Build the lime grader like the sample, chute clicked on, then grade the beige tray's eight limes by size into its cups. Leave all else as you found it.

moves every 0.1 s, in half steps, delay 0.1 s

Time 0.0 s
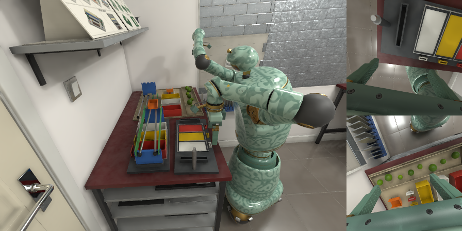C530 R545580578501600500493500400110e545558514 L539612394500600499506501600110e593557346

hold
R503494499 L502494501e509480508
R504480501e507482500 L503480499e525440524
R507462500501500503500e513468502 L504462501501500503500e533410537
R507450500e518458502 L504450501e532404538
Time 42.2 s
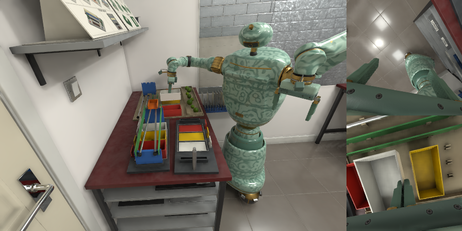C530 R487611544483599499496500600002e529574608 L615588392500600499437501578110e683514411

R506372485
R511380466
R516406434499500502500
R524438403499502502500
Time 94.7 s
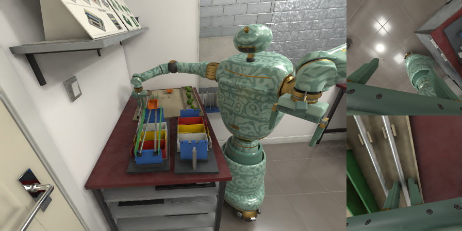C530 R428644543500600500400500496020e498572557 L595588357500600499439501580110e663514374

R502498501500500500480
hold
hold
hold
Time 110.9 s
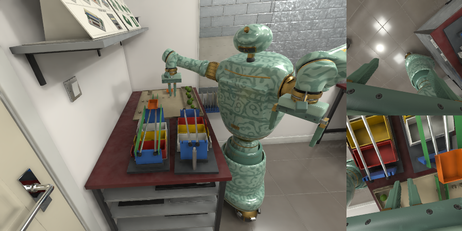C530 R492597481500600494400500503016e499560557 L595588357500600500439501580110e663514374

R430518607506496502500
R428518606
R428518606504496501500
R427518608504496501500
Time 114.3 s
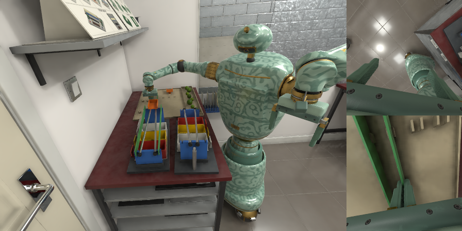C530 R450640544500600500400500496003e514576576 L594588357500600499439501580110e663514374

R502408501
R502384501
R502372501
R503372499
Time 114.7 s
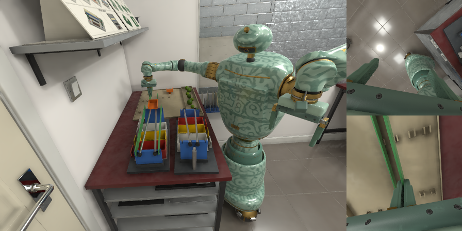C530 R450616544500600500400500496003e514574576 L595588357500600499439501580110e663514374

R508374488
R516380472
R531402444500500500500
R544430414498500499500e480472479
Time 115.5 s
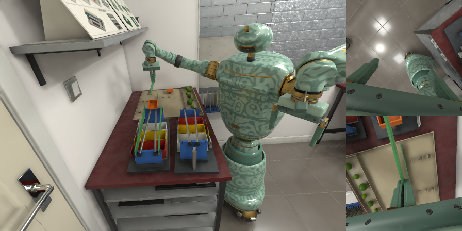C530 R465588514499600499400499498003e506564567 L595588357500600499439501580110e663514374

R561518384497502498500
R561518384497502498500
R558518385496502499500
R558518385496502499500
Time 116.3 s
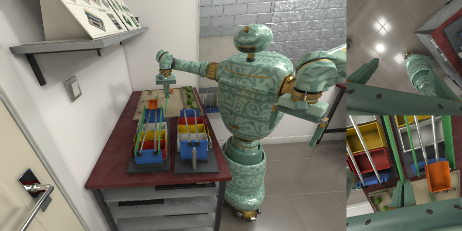C530 R492597461499600495400499502003e489561536 L595588357500600499439501580110e663514374

R560520386497502498500
R559522388496502499500
R554528394496502499500
R547538409496502499500
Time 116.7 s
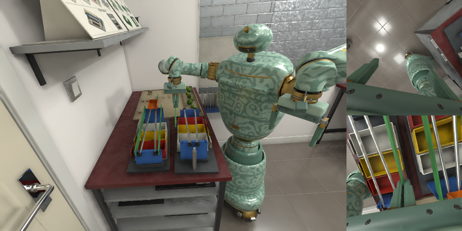C530 R504603437500600494400500503003e486563512 L595588357500600499439501580110e663514374

R529546442
R514546476
R504530493
hold
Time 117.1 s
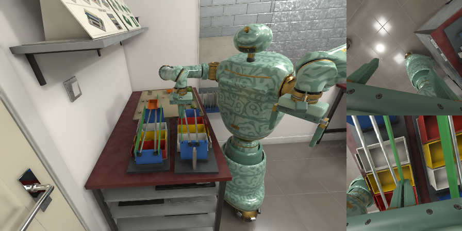C530 R507610432500600492400500504003e486569504 L594588357500600499439501580110e663514374

hold
R502500501
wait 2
R500512500
R500524500
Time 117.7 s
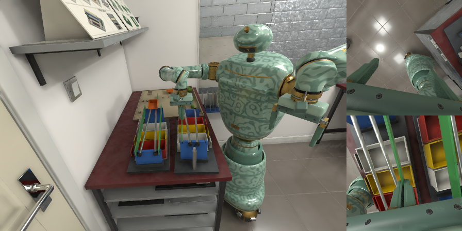C530 R507612432500600492400500503003e486570504 L595588357500600499439501580110e663514374

R501524503
R501514503
R503506499
R504502501
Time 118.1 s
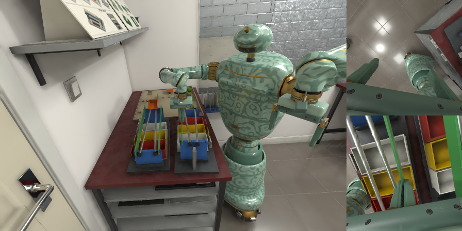C530 R507616432500600492400500504003e486572505 L595588357500600499439501580110e663514374

R500500500
R496500502
R499502502
R502504501
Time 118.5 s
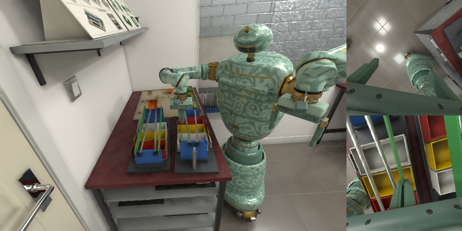C530 R507616432500600493400501503003e486572505 L595588357500600499439501580110e663514374

R503504499
R502504501
hold
R500500500
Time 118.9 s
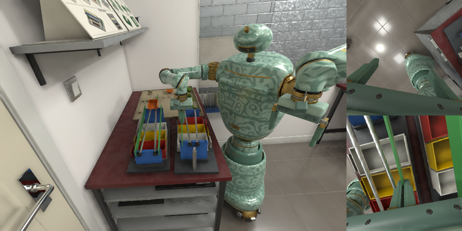C530 R507617432500600492400500504003e486573505 L595588357500600499439501580110e663514374

R500500500
hold
hold
hold
R502500501500500500512
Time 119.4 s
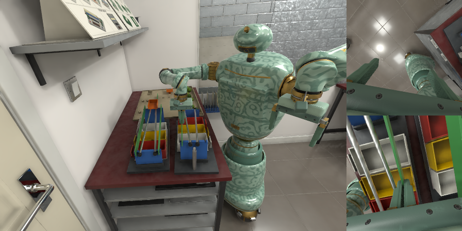C530 R507617432500600492400500503005e486573505 L595588357500600499439501580110e663514374

hold
R500500500
hold
R500484500
R501458503
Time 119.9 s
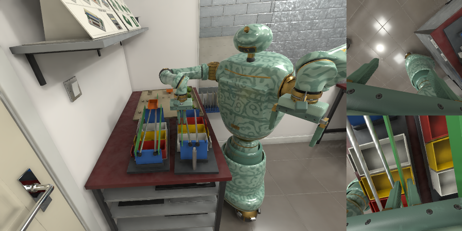C530 R507616432500600492400500503015e486572505 L595588357500600499439501580110e663514374

R495440518
R484434545502500501500
R471444575503498499500
R460464599503498499500
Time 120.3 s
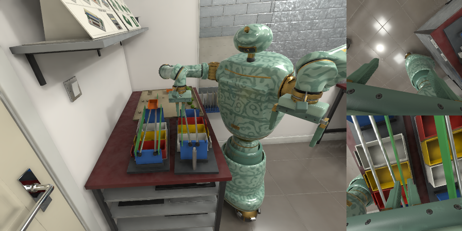C530 R503603441500600493400500503015e486564514 L595588357500600500439501580110e663514374

R453480613503498499500
R452486617503498499500
R452486617504498501500
R455486617504498501500
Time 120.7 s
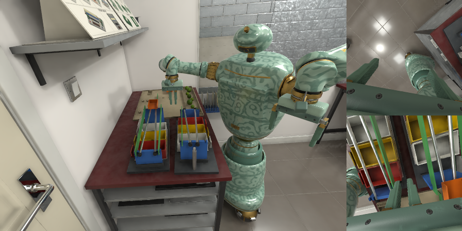C530 R493599466500600494400500501015e490563539 L595588357500600500439501580110e663514374

R452484617503498499500
R451486619506496499500
R452486617
R453486616504498501500
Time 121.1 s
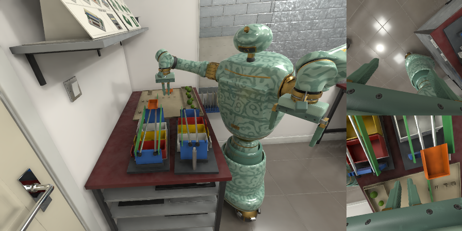C530 R482596491500600496400500499015e500564560 L595588357500600500439501580110e663514374

R452486617504498501500
R452486617504498501500
R452488617504498501500
R451490619504498501500
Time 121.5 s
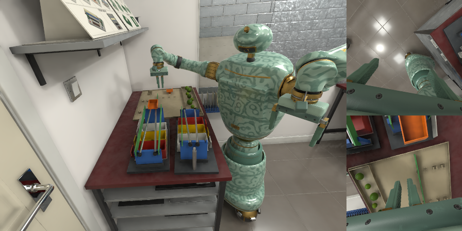C530 R471593517500600497400500498015e510569572 L595588357500600499439501580110e663514374

R453504613504498501500
R456526605504498501500
R462550588
R474568564504500501500e527512521
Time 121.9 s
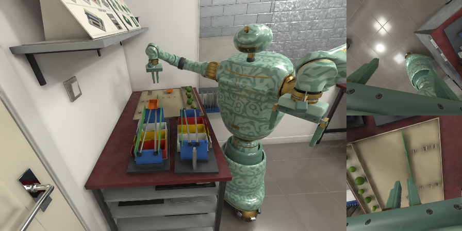C530 R463596537501600499400501496015e516573577 L595588357500600499439501580110e663514374

R483584539e526512522
R492590519e522514517
R497594508
R498594503
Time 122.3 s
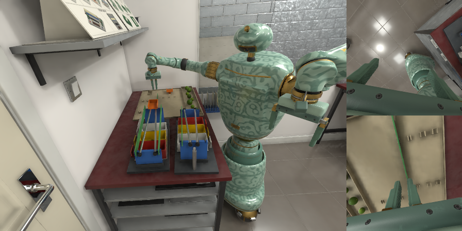C530 R460615545501600500400501496015e521576580 L595588357500600499439501580110e663514374

R499584502
R500566500
R503542499
R503516499
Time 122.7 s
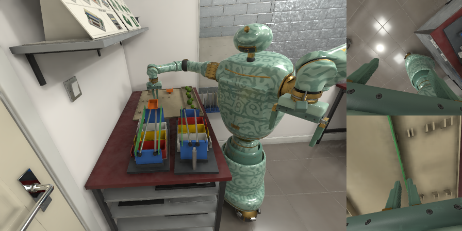C530 R460631545501600500400501496015e522577581 L595588357500600499439501580110e663514374

R500502500
hold
hold
R500520500
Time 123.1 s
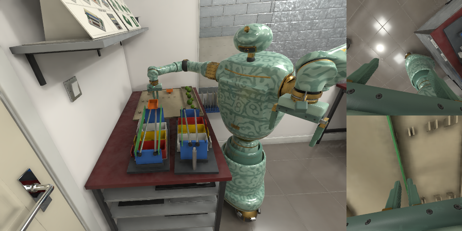C530 R460633545501600500400501496015e522577581 L595588357500600499439501580110e663514374

R500540500
R500544500
R502538501
R502522501
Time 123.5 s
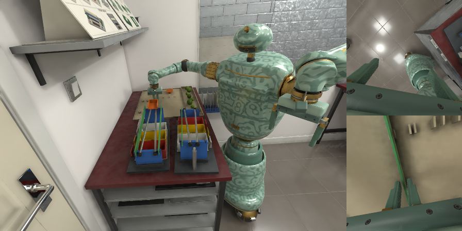C530 R460642545501600501400501496015e521577581 L595588357500600499439501580110e663514374

hold
hold
R500498500500498500485
hold
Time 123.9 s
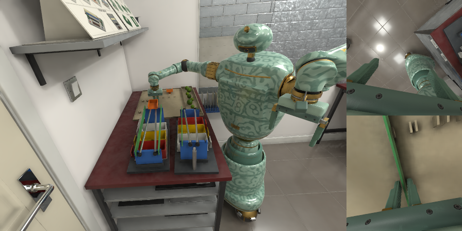C530 R460642545501600500400501496003e521577581 L595588357500600499439501580110e663514374

hold
hold
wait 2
R502472501
R502438501e508504503
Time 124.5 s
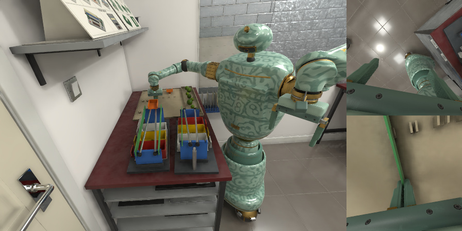C530 R460640545501600500400501495003e522577581 L594588357500600499439501580110e663514374

R502406501
R500382500500500500500
R503372495
R510372485
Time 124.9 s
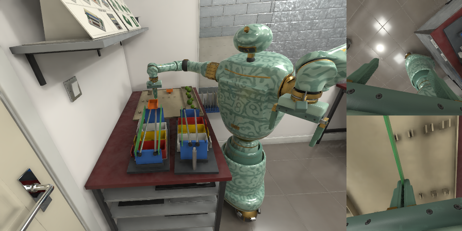C530 R460616544500600500400500496003e521575581 L595588357500600499439501580110e663514374

R525382464
R540398440
R554426416501500498500
R563452400
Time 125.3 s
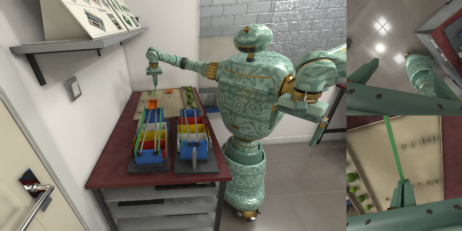C530 R466596535500600500400500496003e516571577 L595588357500600499439501580110e663514374

R570476393
R570498393
R563524403499500497500
R555550414
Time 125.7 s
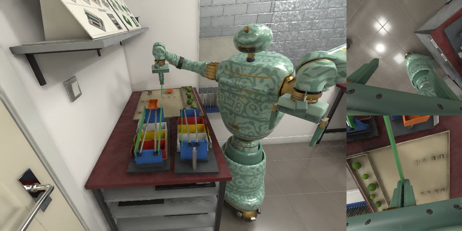C530 R482594510500600501400500496003e508569570 L595588357500600499439501580110e663514374

R540572438
R527582460
R516574480
R508558491
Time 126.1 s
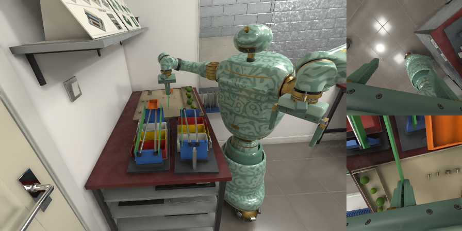C530 R488608500501600501400501496003e506572568 L595588357500600499439501580110e663514374

R504532498
hold
hold
hold
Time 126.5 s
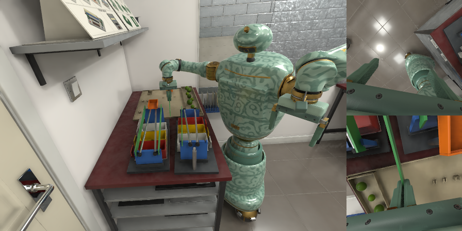C530 R489614500501600501400501496003e506572568 L595588357500600499439501580110e663514374

R504476493
R512454479
R531458451498502499500
R550474423497504501500
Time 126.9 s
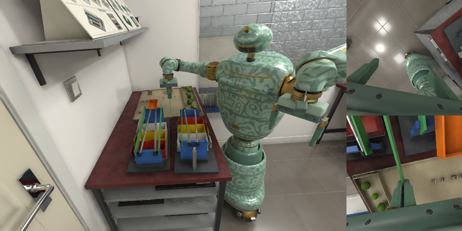C530 R492607494501600500400501497003e502571563 L595588357500600499439501580110e663514374

R560484403497502501500
R566488395496502499500
R566492395496504499500
R569492394496504499500
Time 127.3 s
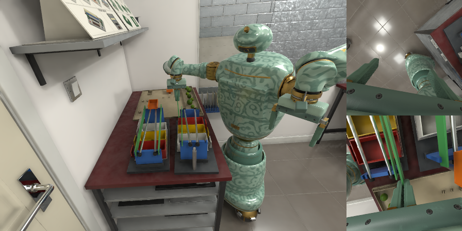C530 R508605469500600498400500500003e489572540 L595588357500600499439501580110e663514374

R569492394496502499500
R570492393494502498500
R569492394493504500500
R568494396
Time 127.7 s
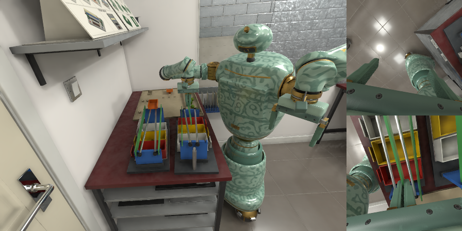C530 R523603446500600495400500502003e486572510 L594588357500600499439501580110e663514374

R559504405496502499500
R549518420496502499500
R531532451496502499500
R513540480
